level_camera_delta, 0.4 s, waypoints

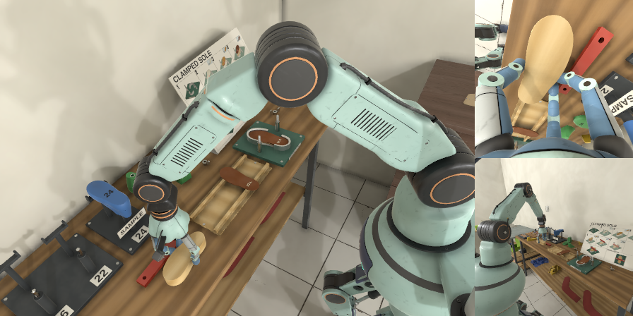R -201 737 469, 0 100 0, -82 0 57, 38, tips 0 -57 149, 9 7 147, -11 6 148. Base. Camera 801, -5 68 73, 100 7 0

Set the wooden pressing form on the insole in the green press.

R536441557500522499485t500511500i501497499m501493498
